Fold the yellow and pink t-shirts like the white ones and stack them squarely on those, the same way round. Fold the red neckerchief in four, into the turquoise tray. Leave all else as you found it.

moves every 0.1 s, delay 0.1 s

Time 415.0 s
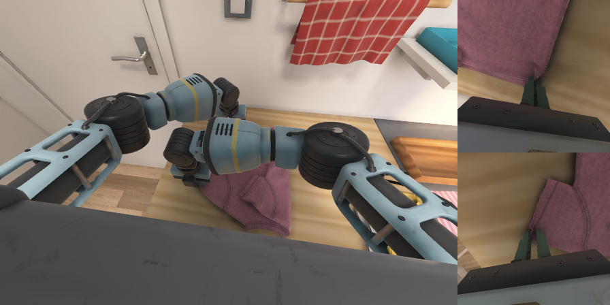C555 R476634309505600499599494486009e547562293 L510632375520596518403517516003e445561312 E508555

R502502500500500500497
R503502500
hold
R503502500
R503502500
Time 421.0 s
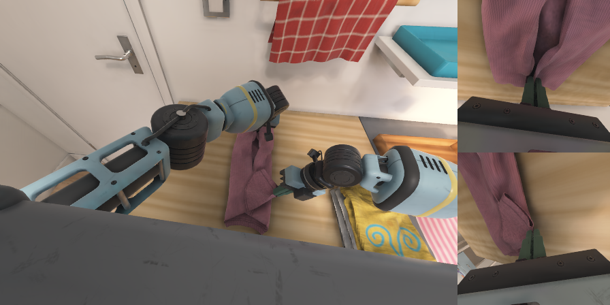C555 R539628299458591506590542487002e628564258 L530628372492592539402486512003e478559301 E508555

hold
hold
hold
hold
hold
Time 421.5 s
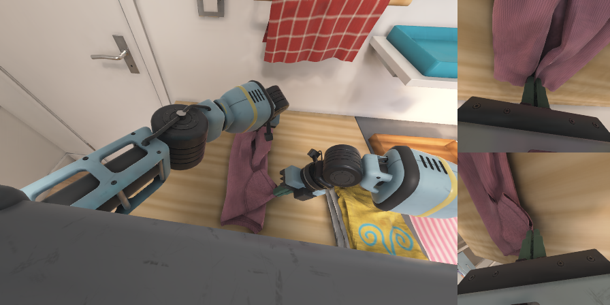C555 R539628299458591506590542487002e628564258 L530628372492592539402487512003e478559301 E508555

hold
hold
R499497500500500499500 L499498500
R497492500 L498495500499500499500
R494486501500500498500 L496490501498500498500
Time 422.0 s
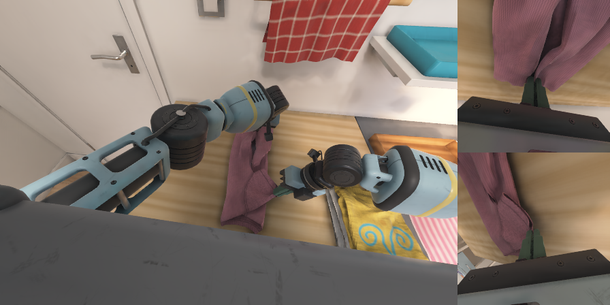C555 R539627299459591506590542487002e627564258 L530628372492592539402487512003e477559301 E508555

R491481501499500496500 L494487501498500497500
R487476502499500495500 L491485502498500496500
R484475502499499495500 L488485502497501496500
R482475502499499495500 L485485502497501496500
R480475503499500495500 L484487502497501496500
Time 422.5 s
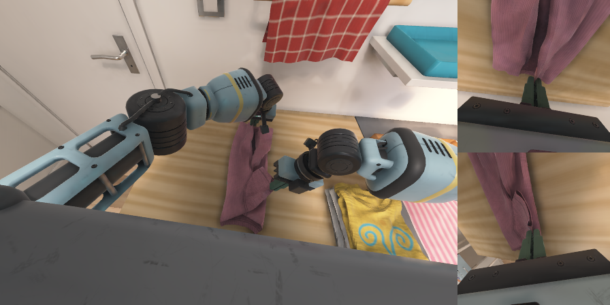C555 R532615300466594505593534487002e621558269 L525620373498594535401493513003e463554309 E508555

R477477503499500495500 L482488503497500496500
R476480503499500495500 L480490503497500497500
R474483504499500495500 L479494503498501497500
R473485504499500496500e469487524 L480498502498501497500
R471487504500500496500 L479501502497500497500e476498504
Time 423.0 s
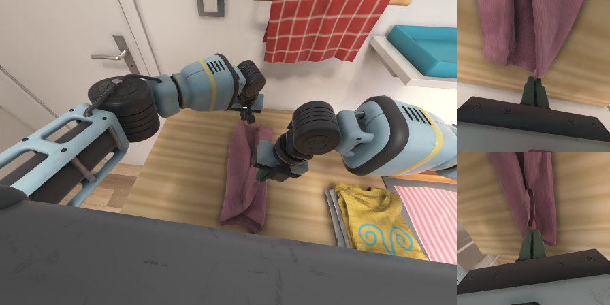C555 R519604302475597503596525486002e606552282 L515615374505595531401500515003e449552313 E508555

R470489504500500495500 L479502503497500496500e476498503
R469492504499500495500 L479502503498501496500
R469495505499500495500 L479503503497501497500
R469499504499500496500 L480506502497501497500
R469502505500500496500 L481508502497501496500
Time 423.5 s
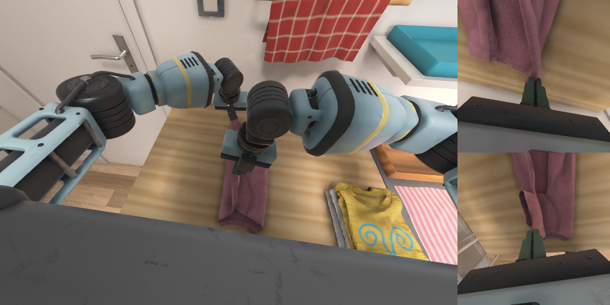C555 R503599304484599502598516486002e586548292 L504616376511596526401507515003e437552314 E508555

R468504505500500495500 L481510502497500496500
R468505505500500495500 L482511502497500497500
R470507504500500497500 L484512502497501498500
R472509504500500497500 L486513502497501498500
R473512504 L488513502498500498500
